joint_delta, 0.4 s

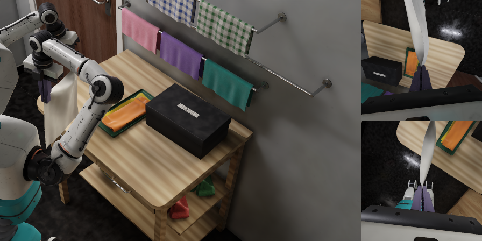R joints 147 26 -106 101 142 -88 73, 334 -64 313, 0 9 -100, -8 -99 -9, 3. L joints 114 -6 -78 42 101 -99 -132, 544 -76 311, 15 -22 -96, 10 97 -20, 2. Torso joints 281. Base. Camera -785 -813 1480, 70 15 -70, 27 -96 7

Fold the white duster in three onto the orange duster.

R500501500501500500500503 L500497501495500500494498 B500500500
